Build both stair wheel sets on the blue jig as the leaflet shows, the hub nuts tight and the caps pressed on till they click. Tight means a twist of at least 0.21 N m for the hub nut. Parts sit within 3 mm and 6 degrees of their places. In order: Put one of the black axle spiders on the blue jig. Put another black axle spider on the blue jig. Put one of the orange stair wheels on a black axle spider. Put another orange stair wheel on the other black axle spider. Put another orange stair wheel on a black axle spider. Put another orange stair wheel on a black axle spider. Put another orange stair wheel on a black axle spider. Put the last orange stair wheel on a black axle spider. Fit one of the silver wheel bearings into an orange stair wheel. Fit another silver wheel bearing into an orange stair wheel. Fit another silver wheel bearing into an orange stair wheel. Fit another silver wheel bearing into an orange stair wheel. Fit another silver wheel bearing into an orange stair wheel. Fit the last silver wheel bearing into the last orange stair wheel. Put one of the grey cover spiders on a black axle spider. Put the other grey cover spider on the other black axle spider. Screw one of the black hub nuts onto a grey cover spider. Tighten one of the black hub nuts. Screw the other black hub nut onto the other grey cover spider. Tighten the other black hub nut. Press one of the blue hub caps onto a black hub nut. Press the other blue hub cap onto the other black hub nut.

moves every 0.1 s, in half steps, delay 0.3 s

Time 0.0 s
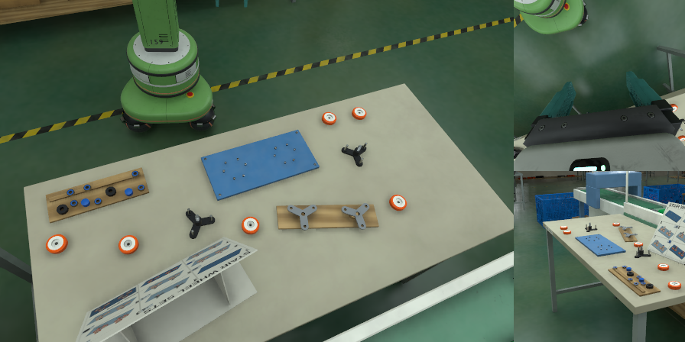C558 R491701555500600500600500510094e468679625

hold
B502502501
B506507503
B511513506
B516520510
B521527513
B525533515
B530538518
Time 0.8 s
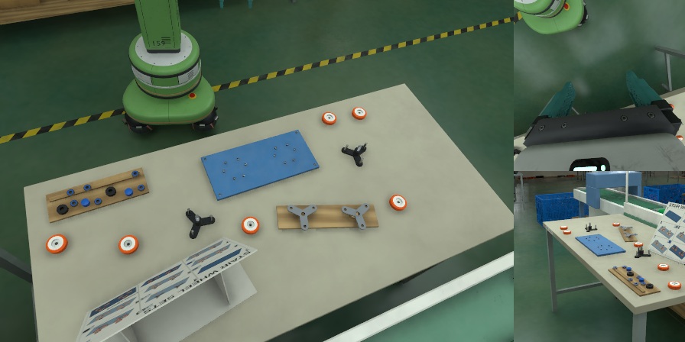C558 R499701553500600500599500511094e474679623

B534543520
B537547522
B539551524
B541553525
B543554525
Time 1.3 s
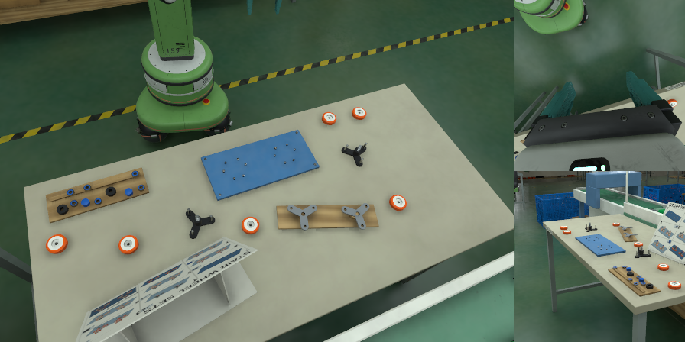C558 R528701546500600500598500518094e499679614

B543555525
B543555526
B542554525
B540551524
B537548522
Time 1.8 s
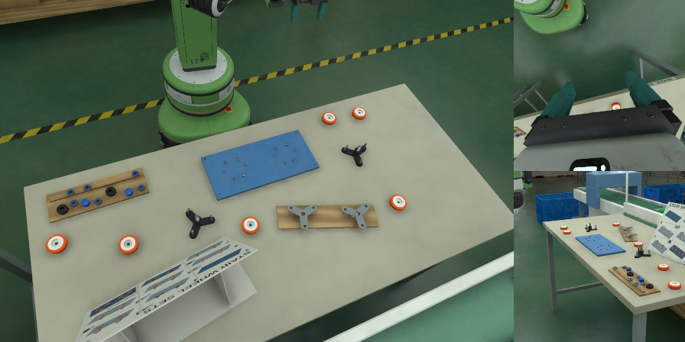C558 R569701540500600500596500528094e533679605

B534544520
B531540519
B527534516
B523528513
B518522510
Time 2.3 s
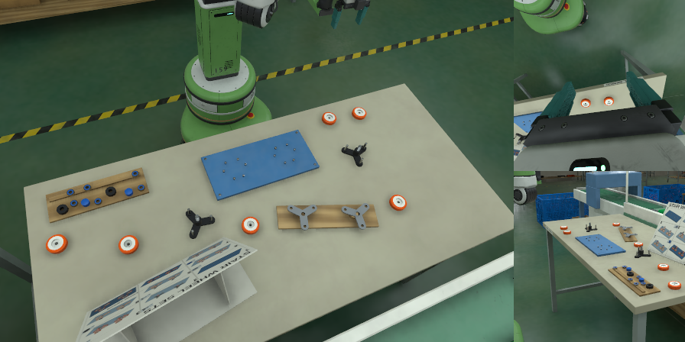C558 R604701538500600500593500536094e563679600

B512515507
B506508504
hold
hold
hold
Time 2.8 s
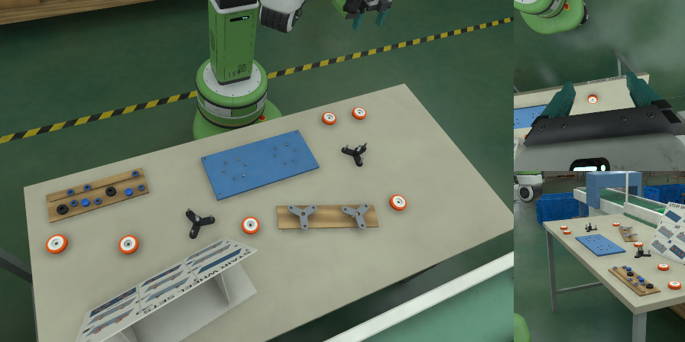C558 R619701538500600500592500539094e576679598

R499514485500502500460e500490500
R498528467500502500460e502478500
R496538452500504500460e507464496
R495542445500506500500e515464491
R494542441500506500500e529482482
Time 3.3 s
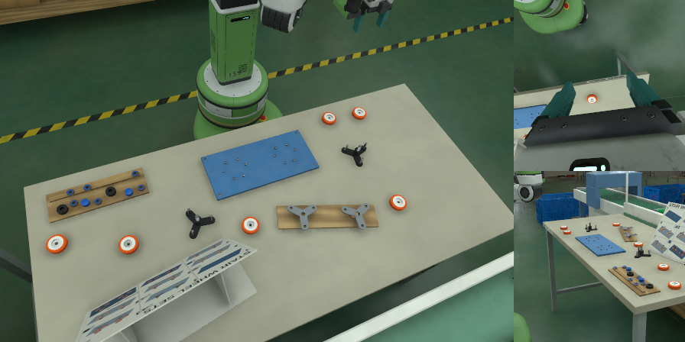C558 R619705534500600500593500538094e576676598

R495542439498506500460e539502475
R495538437498506500460e546516470
R495536435500506500464e552514465
R496534433500508500500
R494532433500508500500
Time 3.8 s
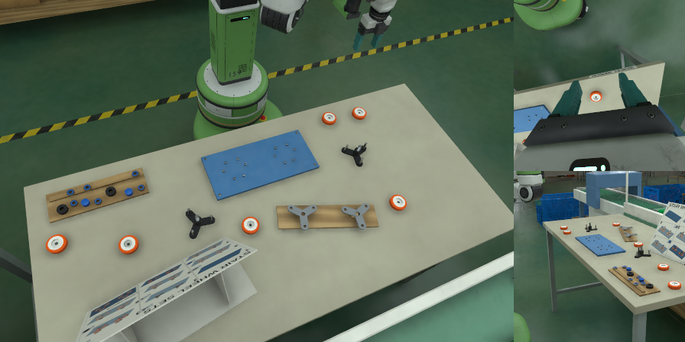C558 R618715520500600500594500533059e585673593

R493530430498508500500
R494526431498508500500
R494522431500508500500
R495522429500508500500e552506441
R493520428500508500500e550504438
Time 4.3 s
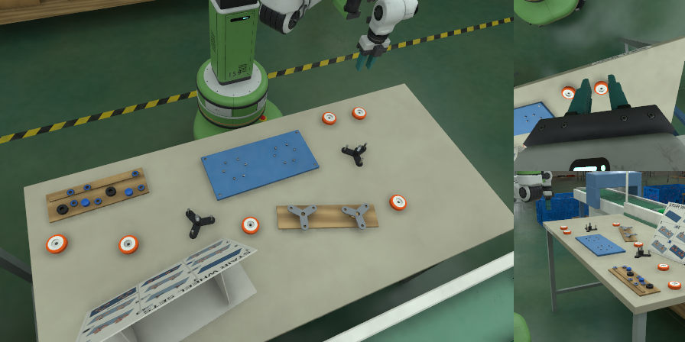C558 R617724502500600500596500526032e599677581

R493516428498508500500e547504435
R495514427498508500500e543504434
R494512426500506500500e542502430
R494510426500506500500e539502427
R494510426500508500500e536520422
